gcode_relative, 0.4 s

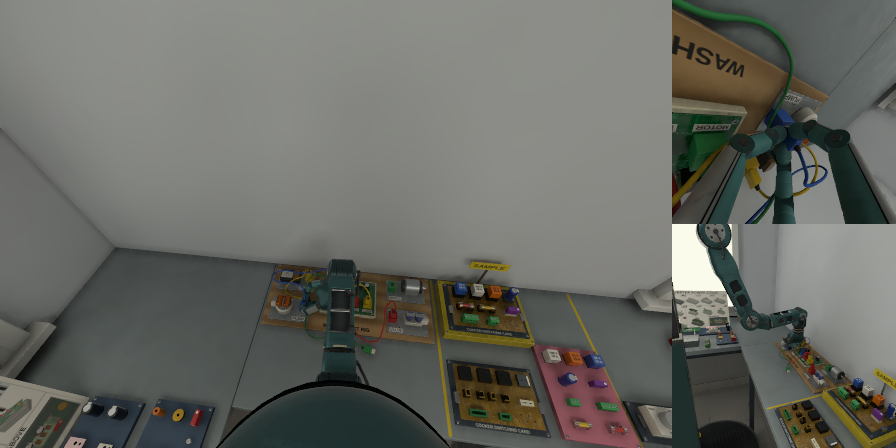R 498 74 55, 15 66 -74, 5 74 67, 8, tips 0 -5 153, 13 8 152, -14 8 151. Base. Camera 105 -4 845, 67 -1 -74, -2 -100 0

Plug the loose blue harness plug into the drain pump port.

G91 G1 X-0.7 Y0.6 Z-1.7 A-0.2 B-0.4 C-0.1 S28.9
M100 (thumb) 0.0 10.4 -7.3
